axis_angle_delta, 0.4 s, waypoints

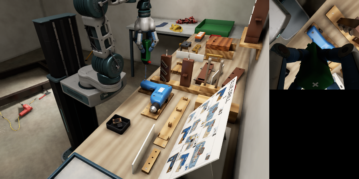R 273 217 275, 5 0 -100, 99 12 4, 34, tips 0 -26 155, 26 0 156, 0 28 156, -28 0 156. Base. Camera 803 -538 624, -53 65 -55, 79 61 -3

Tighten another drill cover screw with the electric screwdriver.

position: -1.4 1.1 -0.2; rotation: 0.43 0.44 -0.79 0.8; gripper: 2.0; thumb: 0.0 3.7 -2.5; index: -5.1 0.0 -4.5; middle: 0.0 -5.3 -4.6; ring: 5.3 0.0 -4.6
base: 0.0 0.0 0.0
